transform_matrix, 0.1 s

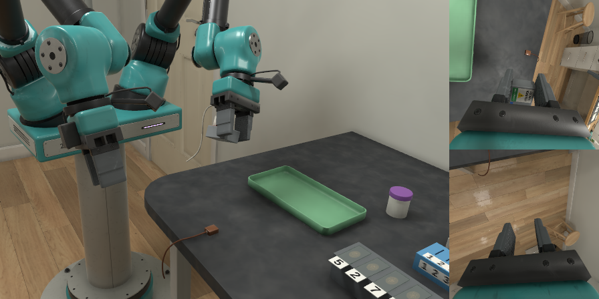R 725 -296 169, 38 5 -93, 92 -13 37, 38. L 683 -2 164, 44 -41 -79, -5 -90 44, 39. Camera 1279 -539 478, -69 60 -40, 64 77 4
right matrix: 0.104 0.921 0.376 0.725 0.990 -0.131 0.048 -0.296 0.093 0.367 -0.925 0.169; gripper: 0.038
left matrix: 0.895 -0.047 0.444 0.683 0.158 -0.897 -0.414 -0.002 0.417 0.441 -0.795 0.164; gripper: 0.039

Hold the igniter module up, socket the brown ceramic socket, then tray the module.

right matrix: 0.108 0.940 0.325 0.729 0.991 -0.128 0.038 -0.266 0.078 0.318 -0.945 0.155
left matrix: 0.878 -0.067 0.474 0.683 0.221 -0.822 -0.525 0.008 0.425 0.565 -0.707 0.188; gripper: 0.001
